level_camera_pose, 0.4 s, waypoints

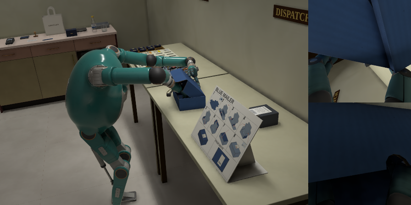R 151 826 1894, 67 68 30, -30 -11 95, 126, tips 0 -74 145, 12 73 146, -12 72 147. L 209 765 1981, 2 27 -96, 42 87 26, 111, tips 0 65 146, 12 -63 147, -12 -63 147. Base. Camera 879, -4 41 91, 100 9 0
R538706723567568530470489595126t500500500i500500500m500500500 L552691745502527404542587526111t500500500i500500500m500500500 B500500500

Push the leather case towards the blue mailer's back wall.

R537708727565569531470485594116t500509503i500499500m500501500 L553692745502527404542587525111t500499500
